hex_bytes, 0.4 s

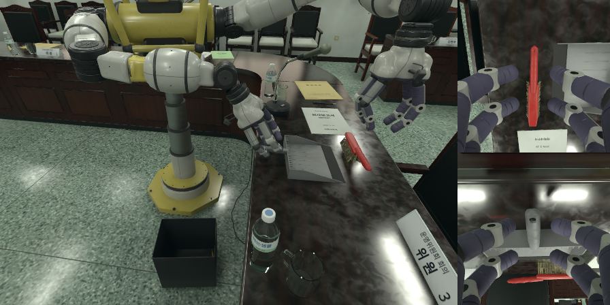R 180 546 805, 57 82 -7, 13 -1 99, 55, tips 30 -41 234, 29 40 234, -29 40 235, -29 -40 234. L 518 387 713, 0 100 -7, -99 1 14, 50, tips 30 38 235, 29 -38 234, -29 -38 234, -29 38 235. Camera 1359, 0 59 81, 100 -1 0

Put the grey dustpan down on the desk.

801802700800800800B94800800800800800800800800800800800800800800800800800800C06800800800800800800800800800800800800
